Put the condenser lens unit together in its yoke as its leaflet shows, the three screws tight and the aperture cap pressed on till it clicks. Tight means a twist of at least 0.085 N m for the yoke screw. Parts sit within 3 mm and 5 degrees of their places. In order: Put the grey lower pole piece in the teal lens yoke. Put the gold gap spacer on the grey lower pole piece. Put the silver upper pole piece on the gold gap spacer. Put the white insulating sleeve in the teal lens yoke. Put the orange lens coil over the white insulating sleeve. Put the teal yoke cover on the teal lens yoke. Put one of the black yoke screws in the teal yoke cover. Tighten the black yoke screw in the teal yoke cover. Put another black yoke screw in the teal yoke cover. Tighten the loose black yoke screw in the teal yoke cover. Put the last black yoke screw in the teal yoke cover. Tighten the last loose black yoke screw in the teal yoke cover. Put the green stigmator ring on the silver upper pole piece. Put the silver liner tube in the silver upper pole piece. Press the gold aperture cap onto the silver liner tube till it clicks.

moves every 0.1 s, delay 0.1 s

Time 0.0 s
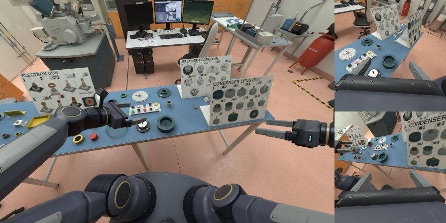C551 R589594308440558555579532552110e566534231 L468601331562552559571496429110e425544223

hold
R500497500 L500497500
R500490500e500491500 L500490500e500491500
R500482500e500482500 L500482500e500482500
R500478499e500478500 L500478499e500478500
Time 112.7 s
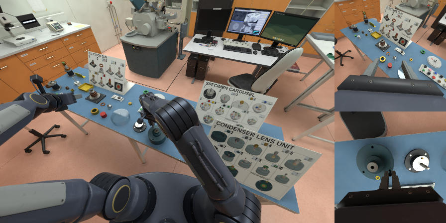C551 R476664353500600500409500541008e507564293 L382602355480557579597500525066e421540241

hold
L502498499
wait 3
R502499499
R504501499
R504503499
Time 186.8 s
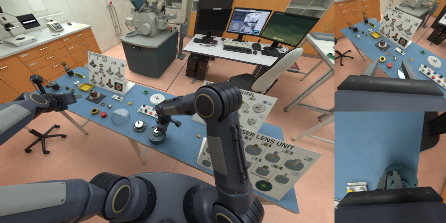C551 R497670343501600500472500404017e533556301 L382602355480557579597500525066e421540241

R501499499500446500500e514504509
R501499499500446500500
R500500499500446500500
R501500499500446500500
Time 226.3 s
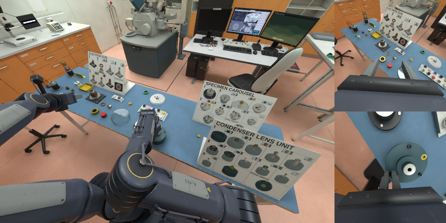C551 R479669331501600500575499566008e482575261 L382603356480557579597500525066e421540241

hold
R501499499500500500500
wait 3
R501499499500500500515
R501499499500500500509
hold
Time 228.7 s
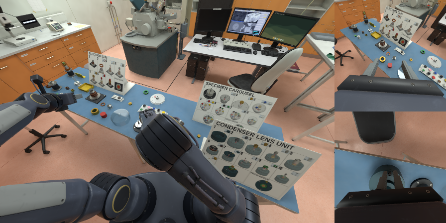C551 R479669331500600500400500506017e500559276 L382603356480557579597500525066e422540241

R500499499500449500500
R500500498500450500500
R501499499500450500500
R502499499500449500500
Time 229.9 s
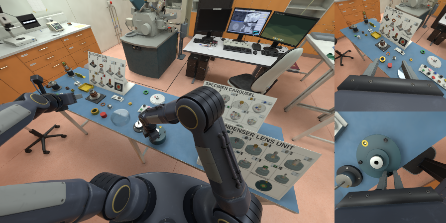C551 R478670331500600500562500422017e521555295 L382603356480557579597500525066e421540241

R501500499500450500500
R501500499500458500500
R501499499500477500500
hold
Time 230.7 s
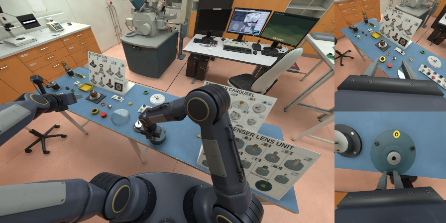C551 R479670330500600500598500479017e527557300 L382603355480557579597500525066e421540241

hold
hold
R499499499
R499499499500508500500
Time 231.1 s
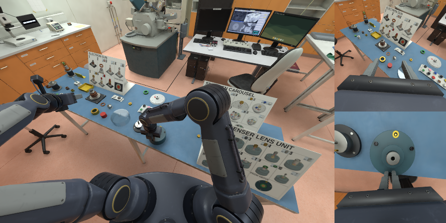C551 R479670330500600500598500479009e527557300 L382603356480557579597500525066e421540241

R499499499500528500500
R499499499500544501500
R499499499500551501500e483496484
R499499499500551501500
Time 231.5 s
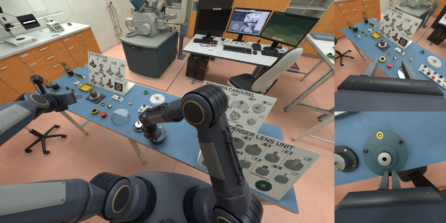C551 R479670330500600500578500437008e524556298 L382603356480557579597500525066e421540241

R499499499501551500500
R499499499500551500500
R499499499500551501500
R499499499501552501500
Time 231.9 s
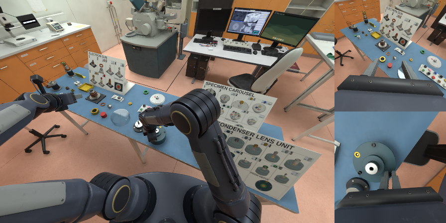C551 R479670330501600500513500401008e517555292 L382603356480557579597500525066e421540241

R499499499501551501500
R499499499500552501500e481502483
R499499499500552500500
R499499499500551500500
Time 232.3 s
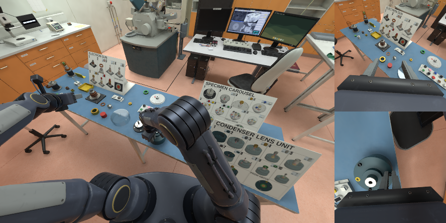C551 R479670330500600500441500419008e510555285 L382603356480557579597500525066e421540241

R499499499501552501500
R499499499501552501500
R499499499500551501500
R499499499500551500500e481509485
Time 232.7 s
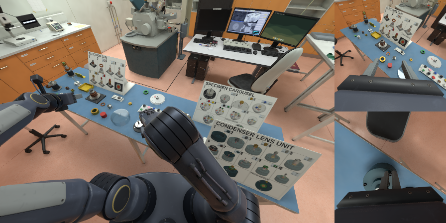C551 R479670330500600500401500483008e503557279 L382603356480557579597500525066e421540241

R499499499500550500500
R499499499501550500500
R499499499501551501500
R499499499500551501500e483512486
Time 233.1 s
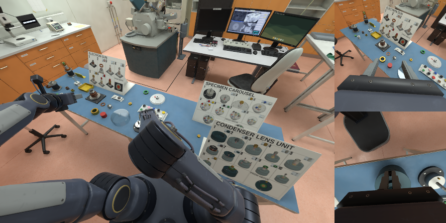C551 R479670330501600500417501556008e496561273 L382603356480557579597500525066e421540241

R499499499500551501500
R499499499501551500500
R499499499501550500500
R499499499500543501500
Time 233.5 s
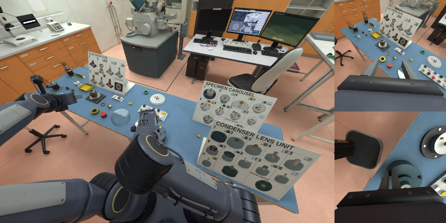C551 R479670330501600500479500598008e489566267 L382603356480557579597500525066e421540241

R499499499500523501500
hold
hold
R501499499500500500500
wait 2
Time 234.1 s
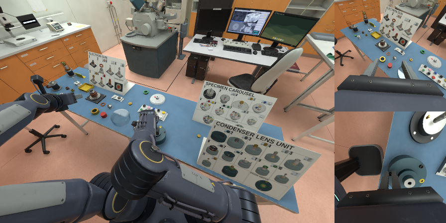C551 R479670331501600500508500600008e487569265 L382603356480557579597500525066e421540241

hold
R501499499500500500514
R501499499500500500509
hold
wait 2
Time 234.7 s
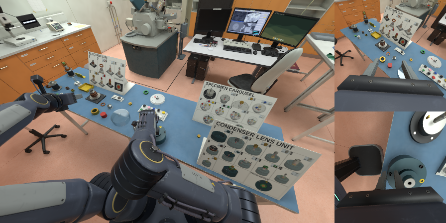C551 R479670331501600500508500600022e487569265 L382603356480557579597500525066e421540241

R500500499500487501500
R500500499500467501500
R500499499501454500500
R500499499501450500500e512489510
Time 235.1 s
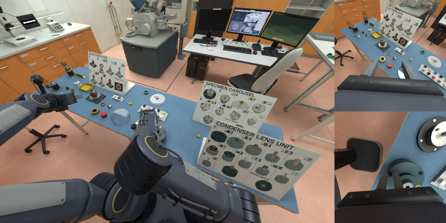C551 R479670330500600500476500597017e489566267 L382603356480557579597500525066e421540241

R501499499500450500500
R501499499500450500500
R501499500500450500500
R501499499500451500500e513493512
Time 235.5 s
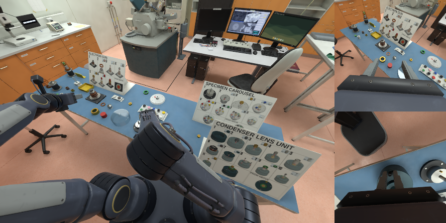C551 R479670330500600500415500553017e495561272 L382603356480557579597500525066e421540241

R500499499500450500500
R501500499500449500500
R501499500500451500500
R501499499500451500500
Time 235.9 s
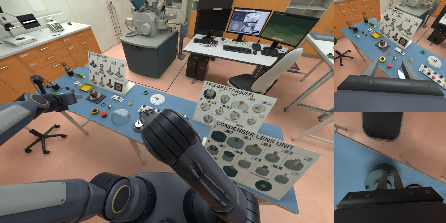C551 R479670331500600500402500480017e502558278 L382603356480557579597500525066e421540241

R501499499500450500500
R501499499500449500500e514497513
R501499499500450500500
R501500498500449500500
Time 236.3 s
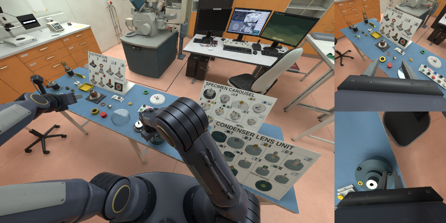C551 R478670331500600500443500418017e509555284 L382603356480557579597500525066e421540241

R501500499500450500500
R501499499500450500500
R500499499500449500500
R501499499500450500500e513501512
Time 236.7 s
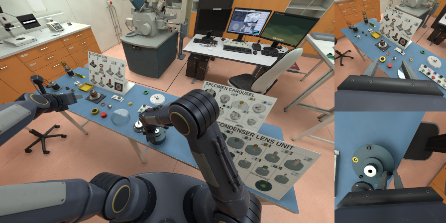C551 R479670330500600500517500401017e517555291 L382603356480557579597500525066e421540241

R501499499500451500500
R501500499500450500500
R501500499500451501500
R501499499500451501500
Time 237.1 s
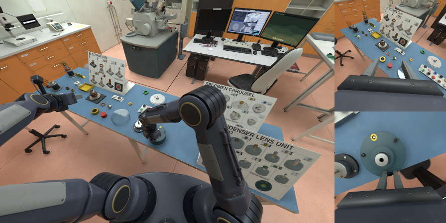C551 R479670331500600500580500440017e523556297 L382603356480557579597500525066e421540241

R501499499501463500500
R501499499501484500500
hold
R500500499500500500483
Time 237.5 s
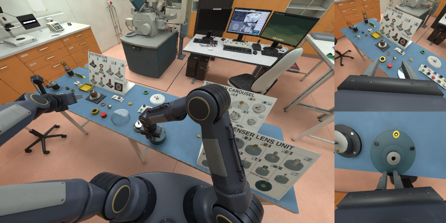C551 R479670331500600500598500479017e528557301 L382603355480557579597500525066e421540241

hold
R501499499
hold
hold
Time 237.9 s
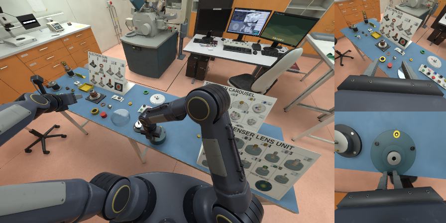C551 R479670330501600500598500479010e528557301 L382603356480557579597500525066e421540241

hold
hold
R499499499500513501500
R499499499500534501500e488497489
R499499499500547501500
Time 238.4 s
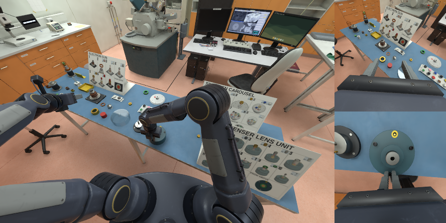C551 R479670330500600500596500471009e527557301 L382603356480557579597500525066e421540241

R499499499500551500500
R499499499500551500500
R499499499501550501500
R499499499501550501500
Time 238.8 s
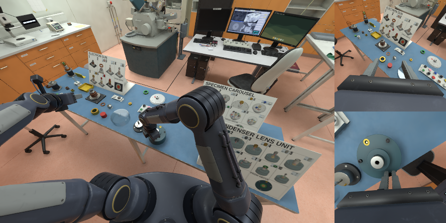C551 R479670330501600499552499414009e521555295 L382603356480557579597500525066e421540241

R499499499501551500500e481499484
R499499499500551500500
R499499499500552501500
R499499499501551501500e481502483
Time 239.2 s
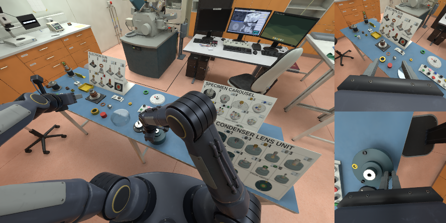C551 R479670330501600500479500402009e514555289 L382603356480557579597500525066e421540241

R499499499501551501500
R499499499501551500500
R499499499500550500500
R499499499500551501500
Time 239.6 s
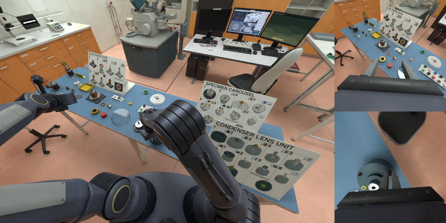C551 R479670330500600500417500444009e506556282 L382603356480557579597500525066e421540241

R499499500501551501500
R499499500501552500500e480509483
R499499500501551500500
R499499499501551500500
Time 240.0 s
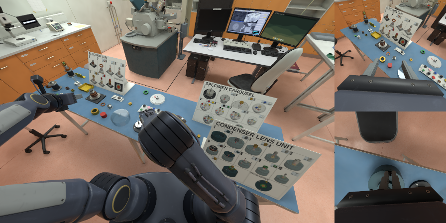C551 R479670330500600500401500517009e499559276 L382603356480557579597500525066e421540241

R499499499501551501500
R499499499501552501500e484512486
R499500499500552501500
R499500499500551501500
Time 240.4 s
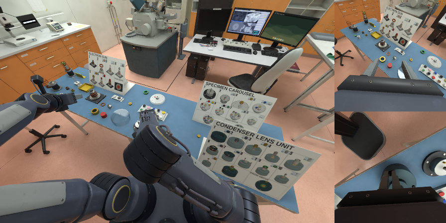C551 R479670330500600500440500580009e493563270 L382603356480557579597500525066e421540241

R499499499501550500500e484515487
R499499499501538500500
R499499499501517501500
hold
